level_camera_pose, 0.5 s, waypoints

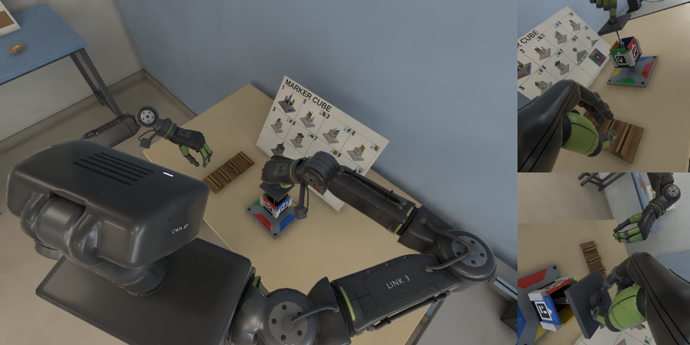R 46 708 423, 10 94 32, -96 0 30, 9, tips 16 30 124, 16 63 125, 7 45 63, -10 43 56, -22 42 51. L -206 776 546, 19 96 -22, -98 20 1, 13, tips 15 -33 124, 23 -61 126, 6 -61 125, -10 -40 66, -21 -39 60. Base. Camera 907, -1 84 55, 100 1 0
R512677356510594532404500530009t500500500i500500500m500500500r500500500l500500500 L449694386519596478402520501013t500500500i500500500m500500500r500500500l500500500 B500500500

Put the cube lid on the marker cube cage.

R512680356510594532406499534000t502518494i502483495l501499501 L449694386519596478402520501014i500499500m500499500r500499499
